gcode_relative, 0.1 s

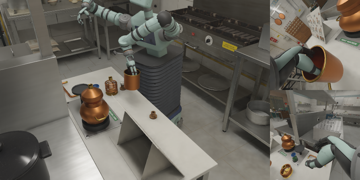R 495 -224 442, 11 66 -74, 99 -17 0, 46, tips 13 10 105, 18 69 105, 3 68 105. L 511 211 197, 2 5 -100, -37 -93 -6, 69, tips 13 -6 107, 18 -90 104, 3 -85 107. Base. Camera 1442 1158 927, -60 -59 -54, -69 73 -3

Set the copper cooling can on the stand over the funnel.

T1 G91 G1 X0.8 Y1.8 Z0.0 A0.0 B0.0 C0.0 S46.6
T2 G91 G1 X0.6 Y1.4 Z-0.7 A-0.1 B0.1 C0.0 S80.6
M100 (base) 10.8 20.8 -2.4
